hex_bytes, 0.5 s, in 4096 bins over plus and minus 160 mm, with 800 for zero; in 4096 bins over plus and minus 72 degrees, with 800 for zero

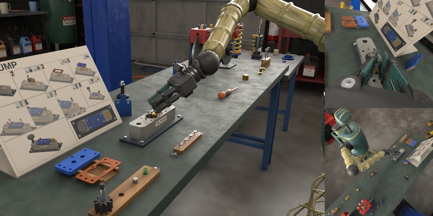R -18 365 998, -77 53 -36, -42 0 91, 11. Camera 453, 0 36 93, 100 0 0

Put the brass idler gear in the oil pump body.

7FF7F9809800800800C3C
